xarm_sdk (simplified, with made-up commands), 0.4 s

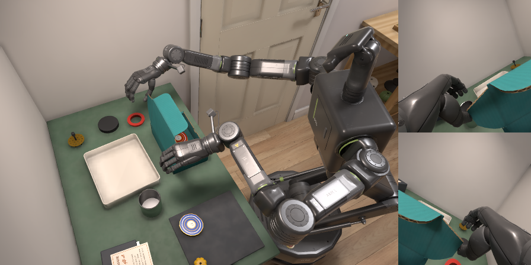R 781 -172 974, 34 39 -86, 79 38 48, 43, tips 12 18 124, 21 76 125, 4 76 125, -13 76 121, -28 78 109. L 654 127 976, 52 -2 -86, -82 -31 -48, 42, tips 13 -18 124, 21 -76 125, 4 -76 125, -13 -77 121, -28 -78 109. Base. Camera 607 674 1817, -5 -62 -78, -100 5 2
right.set_servo_cartesian([781.2, -171.7, 974.2, 150.7, -10.2, 121.6])
right.set_gripper_position(378)
right.move_thumb(12.5, 18.1, 123.8)
right.move_index(21.2, 75.6, 125.2)
right.move_middle(3.9, 76.0, 125.4)
right.move_ring(-12.6, 76.1, 121.2)
right.move_little(-27.8, 78.1, 109.4)
left.set_servo_cartesian([653.7, 126.8, 976.4, -150.5, -10.5, -74.8])
left.set_gripper_position(374)
left.move_thumb(13.3, -18.3, 124.4)
left.move_index(20.9, -75.7, 125.4)
left.move_middle(4.4, -75.5, 125.1)
left.move_ring(-12.6, -76.5, 121.4)
left.move_little(-27.7, -78.4, 109.2)
base.move(0.0, 0.0, 0.0)

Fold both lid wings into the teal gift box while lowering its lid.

right.set_servo_cartesian([752.8, -174.4, 967.9, 149.6, -12.5, 122.6])
right.move_thumb(16.2, 18.1, 124.8)
right.move_index(21.3, 75.7, 125.2)
right.move_middle(3.9, 76.0, 125.3)
right.move_little(-27.6, 77.9, 109.3)
left.set_servo_cartesian([632.3, 108.3, 970.3, -149.2, -12.5, -75.8])
left.set_gripper_position(381)
left.move_thumb(15.4, -17.8, 124.6)
left.move_index(20.9, -75.4, 124.7)
left.move_middle(4.4, -75.2, 125.6)
left.move_ring(-12.6, -76.3, 121.4)
left.move_little(-27.6, -79.0, 109.2)
base.move(-0.1, -0.1, 0.0)
